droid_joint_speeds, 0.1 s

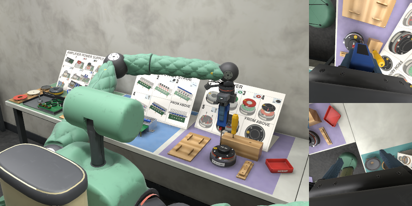R joints 154 65 -132 102 -64 103 -150, 645 -513 335, 0 0 -100, 0 -100 0, 110. L joints 116 17 -101 89 -65 88 -18, 768 -89 217, 0 0 -100, 100 6 0, 42. Torso joints 452. Camera -435 -539 828, 75 52 -40, 57 -82 0

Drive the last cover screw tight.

[0.02, 0.02, 0.00, 0.02, 0.00, 0.01, 0.01, 0.00, 0.09, -0.02, 0.08, -0.09, 0.07, 0.13, -0.03, 0.71, 0.003]
